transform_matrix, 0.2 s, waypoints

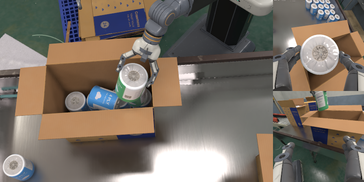R 644 -282 467, 31 86 -40, 93 -36 -4, 126, tips 0 -75 146, 12 74 147, -12 74 147. L 835 145 565, 61 2 -79, 35 -91 25, 97, tips 0 61 146, 12 -53 147, -12 -53 147. Camera 1153 542 1580, -25 -32 -91, -67 74 -7
right matrix: 0.173 0.934 0.313 0.644 0.363 -0.356 0.861 -0.282 0.916 -0.035 -0.401 0.467; gripper: 0.126; thumb: 0.000 -0.075 0.146; index: 0.012 0.074 0.147; middle: -0.012 0.074 0.147
left matrix: 0.709 0.347 0.615 0.835 0.424 -0.905 0.022 0.145 0.564 0.245 -0.789 0.565; gripper: 0.097; thumb: 0.000 0.061 0.146; index: 0.012 -0.053 0.147; middle: -0.012 -0.053 0.147

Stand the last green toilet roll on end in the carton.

right matrix: 0.172 0.934 0.313 0.644 0.363 -0.356 0.861 -0.281 0.916 -0.034 -0.400 0.467
left matrix: 0.705 0.345 0.620 0.845 0.428 -0.904 0.016 0.132 0.565 0.254 -0.785 0.563; gripper: 0.082; thumb: 0.000 0.037 0.147; index: 0.012 -0.034 0.147; middle: -0.012 -0.035 0.147
